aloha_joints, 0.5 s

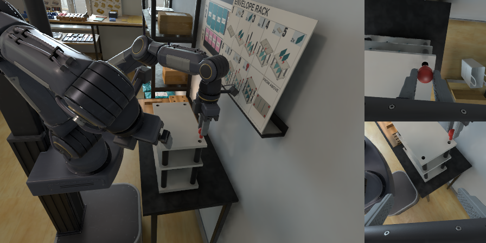R joints 39 -16 -7 94 18 99 -108, 263 -374 445, 27 52 -81, 89 -46 0, 110. L joints -43 68 23 33 -33 97 56, 469 -210 328, 0 0 -100, 1 -100 0, 25. Torso joints 517. Base. Camera 250 -751 772, 21 78 -59, 98 -19 9
[-0.743, 1.189, 0.399, 0.583, -0.574, 1.699, 0.977, 0.23, 0.681, -0.273, -0.122, 1.646, 0.313, 1.719, -1.888, 1.00, 0.517, 0.000, 0.000, 0.000]

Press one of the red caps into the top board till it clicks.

[-0.722, 1.185, 0.394, 0.664, -0.572, 1.630, 0.998, 0.00, 0.681, -0.273, -0.123, 1.646, 0.314, 1.719, -1.888, 1.00, 0.517, 0.000, 0.000, 0.000]
